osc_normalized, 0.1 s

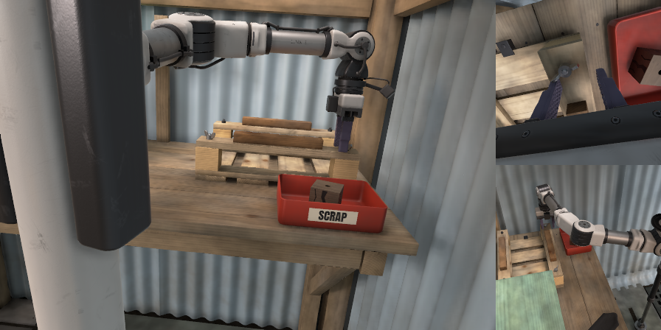R 786 -270 919, -2 -1 -100, -97 -26 2, 50. Base. Camera -11 -298 1091, 91 30 -30, 33 -94 7

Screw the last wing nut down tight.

[-0.004, -0.064, 0.001, 0.000, 0.000, 0.000, 0.09, 0.000, 0.000, 0.000]
